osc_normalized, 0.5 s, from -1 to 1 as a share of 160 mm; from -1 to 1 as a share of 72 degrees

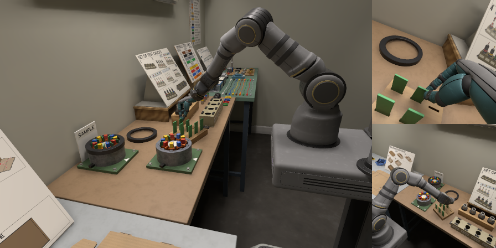R 559 -178 901, 15 25 -96, 90 -44 2, 0, tips 13 33 104, 14 44 106, 6 36 61. Base. Camera 222 745 1274, 30 -87 -38, -95 -31 -5

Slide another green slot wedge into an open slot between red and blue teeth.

[-0.003, 0.005, 0.358, 0.000, 0.000, 0.004, 1.00, 0.000, 0.023, 0.001, -0.002, -0.017, 0.004, 0.000, 0.001, -0.024, 0.000, 0.000, 0.000]
